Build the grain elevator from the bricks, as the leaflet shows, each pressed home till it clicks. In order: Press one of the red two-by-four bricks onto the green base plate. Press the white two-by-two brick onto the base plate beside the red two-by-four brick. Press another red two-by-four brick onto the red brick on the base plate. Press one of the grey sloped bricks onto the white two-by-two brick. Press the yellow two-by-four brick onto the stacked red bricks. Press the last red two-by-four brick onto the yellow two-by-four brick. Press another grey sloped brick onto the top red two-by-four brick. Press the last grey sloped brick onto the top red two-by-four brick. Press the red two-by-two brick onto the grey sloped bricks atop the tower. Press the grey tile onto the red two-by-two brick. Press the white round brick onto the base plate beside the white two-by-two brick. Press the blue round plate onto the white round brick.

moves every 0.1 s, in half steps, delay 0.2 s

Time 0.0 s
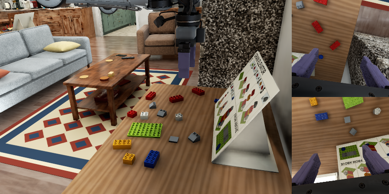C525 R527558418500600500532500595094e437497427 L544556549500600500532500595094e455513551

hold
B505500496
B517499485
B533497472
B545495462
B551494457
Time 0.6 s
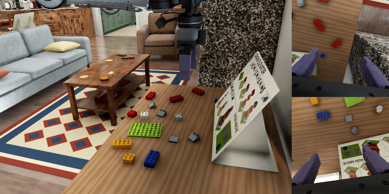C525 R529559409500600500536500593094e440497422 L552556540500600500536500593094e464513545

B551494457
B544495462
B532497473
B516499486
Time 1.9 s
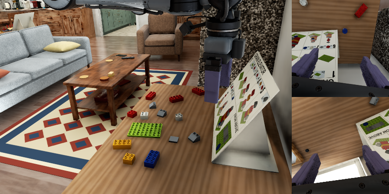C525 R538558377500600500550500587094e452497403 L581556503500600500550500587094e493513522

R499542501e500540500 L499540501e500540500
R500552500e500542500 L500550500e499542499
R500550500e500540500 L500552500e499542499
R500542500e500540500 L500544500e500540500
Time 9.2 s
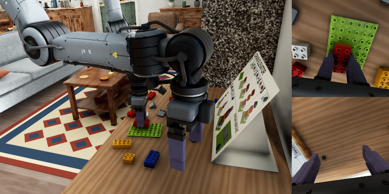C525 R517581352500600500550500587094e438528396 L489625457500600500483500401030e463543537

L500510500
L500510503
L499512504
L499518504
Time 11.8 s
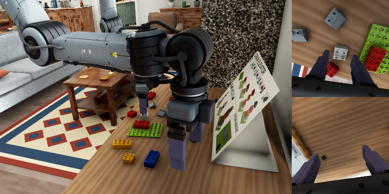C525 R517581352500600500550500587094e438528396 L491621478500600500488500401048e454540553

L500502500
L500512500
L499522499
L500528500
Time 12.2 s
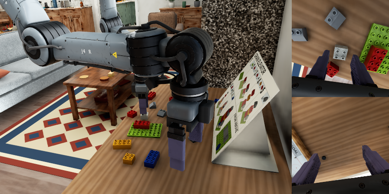C525 R517581352500600500550500587094e438528396 L491622478499600500488500401048e454540553

L501528501
L500522500
L499514499500500500460
L500506500500500500460
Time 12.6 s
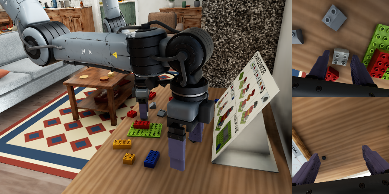C525 R517581352500600500550500587094e438528396 L491627478499600500488500401048e459540553

L500502500500500500460
hold
hold
L500498500500500500467
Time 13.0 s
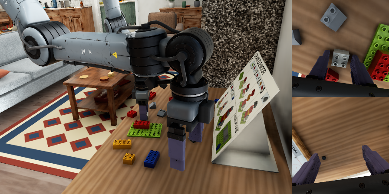C525 R517581352500600500550500587094e438528396 L491628478499600500488500401033e459540553

hold
L500486500
L503472497
L507458480
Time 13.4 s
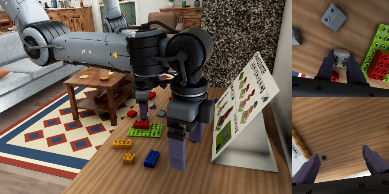C525 R517581352500600500550500587094e438528396 L491627478499600500488500401030e458540553

L518450457500502500500
L529458429500504500500
L539474412500506500500
L538490416501506499500
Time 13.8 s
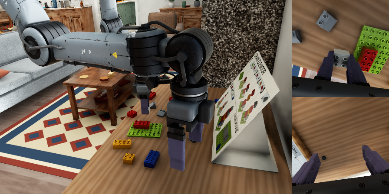C525 R517581352500600500550500587094e438528396 L494618470499600500487500401030e455542544

L528506433e537504444
L515518462500502500500
L503520484
L501512499
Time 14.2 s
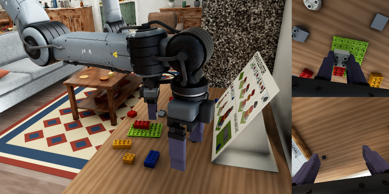C525 R517581352500600500550500587094e438528396 L501618455499600501484501401030e463544531

L501504501
hold
hold
hold
hold
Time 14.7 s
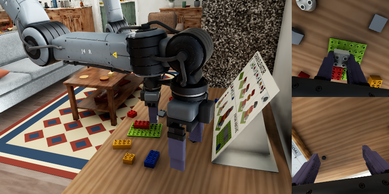C525 R517581352500600500550500587094e438528396 L501620455500600500484500401030e464544531

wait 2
L497510500
L496520502
L497522503
L500518503
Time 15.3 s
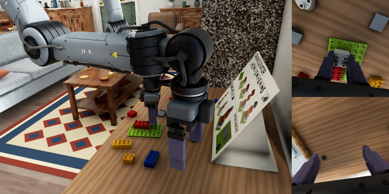C525 R517581352500600500550500587094e438528396 L500622455500600501484501401030e465543531

L500514500
L499510499
L499508499
L500510500
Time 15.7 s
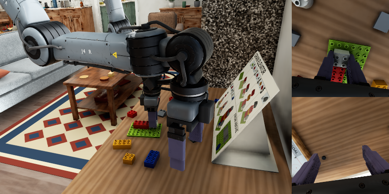C525 R517581352500600500550500587094e438528396 L500625455500600501484500401030e467543532

L500512503
L499514504
hold
hold
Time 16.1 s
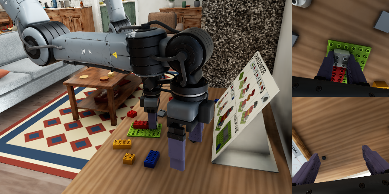C525 R517581352500600500550500587094e438528396 L500627455500600500484500401030e468543532

L499504501
L499500501500500500510
L499500501500500500509
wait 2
L500496500500500500508
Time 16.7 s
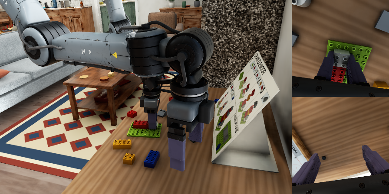C525 R517581352500600500550500587094e438528396 L500627455500600500484500401037e467543532

L501484501
L503472506
L513466528500498500500
L527464554500494500500
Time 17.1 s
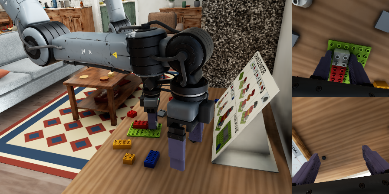C525 R517581352500600500550500587094e438528396 L500624455500600500484500401039e466543532

L540472584500486500500
L548482599500476500500
L550492606500468500500
L551494605501464499500
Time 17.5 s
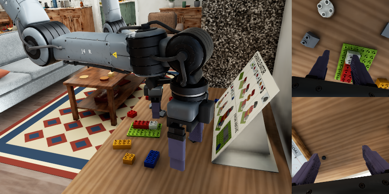C525 R517581352500600500550500587094e438528396 L507617469500600500491500400048e457543539

L552496606501466499500e464498508
L552500606500466500500e470498497
L551504605501466501500e484498494
L551504602503468500500e497500494
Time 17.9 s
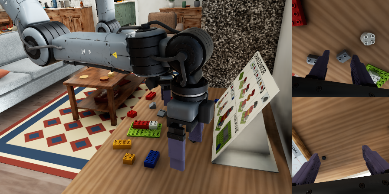C525 R517581352500600500550500587094e438528396 L518616493500600499517499402048e449543541

L544508591501476499500e509502502
L534512573500486500500
L522516547
L514516521501498499500
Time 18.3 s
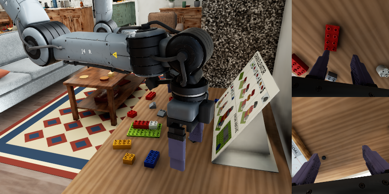C525 R517581352500600500550500587094e438528396 L528618514500600500537500407048e450543540

L505512507
hold
hold
hold
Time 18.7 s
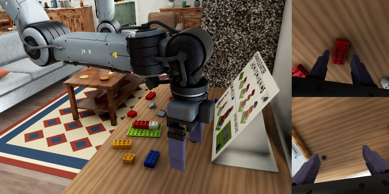C525 R517581352500600500550500587094e438528396 L530621518500600500539500408048e452542543

hold
hold
L500512500
L500524500
L500530500
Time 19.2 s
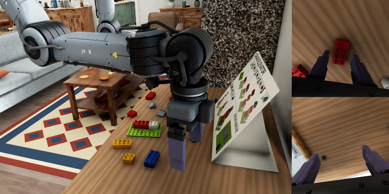C525 R517581352500600500550500587094e438528396 L530622518500600500539500408048e452542544

L500530500
L500524500
L500514500500500500460
L500506500500500500460
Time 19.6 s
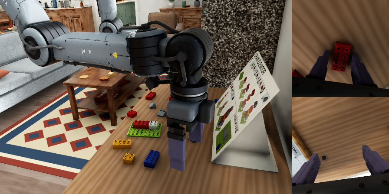C525 R517581352500600500550500587094e438528396 L530628518500600500539500408048e455542548

L501502499499500499460
hold
L499500501500500500466
hold
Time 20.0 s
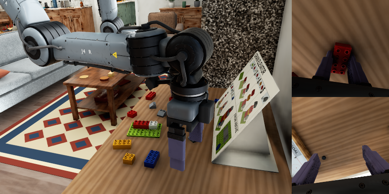C525 R517581352500600500550500587094e438528396 L530629518500600500539500408031e455541548

L499496499
L500484497
L495468493
L482456473500504500500
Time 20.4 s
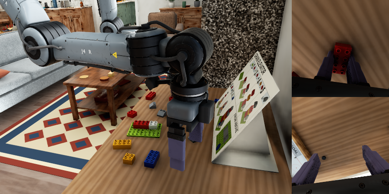C525 R517581352500600500550500587094e438528396 L530627518500600500539500408030e455542548

L463450448500508500500
L446460422501516501500
L436474407501526501500
L432484399499532501500
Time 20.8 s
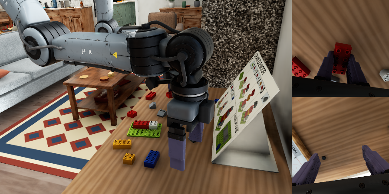C525 R517581352500600500550500587094e438528396 L523617507500600500533500406030e448542543

L431490397499532501500
L429494396499532501500
L431498397499534501500
L429500396499534501500
